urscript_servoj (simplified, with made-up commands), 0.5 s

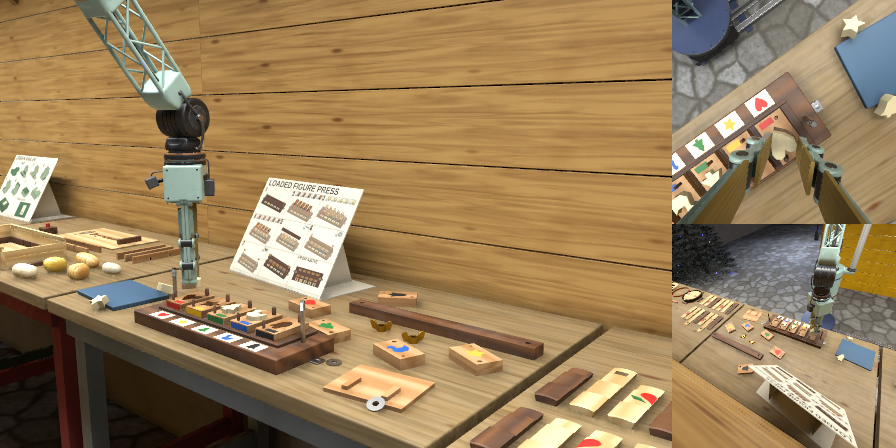R joints -10 42 97 0 40 -128, 828 140 953, 0 0 -100, 67 74 0, 40. Torso joints 145. Base. Camera -4 -1063 1306, 73 66 -17, 67 -74 -1
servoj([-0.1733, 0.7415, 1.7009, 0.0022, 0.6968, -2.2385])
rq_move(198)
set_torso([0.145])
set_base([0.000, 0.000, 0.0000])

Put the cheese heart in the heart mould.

servoj([-0.1727, 0.7614, 1.7053, 0.0045, 0.6738, -2.2368])
rq_move(200)
set_base([0.000, 0.000, -0.0001])
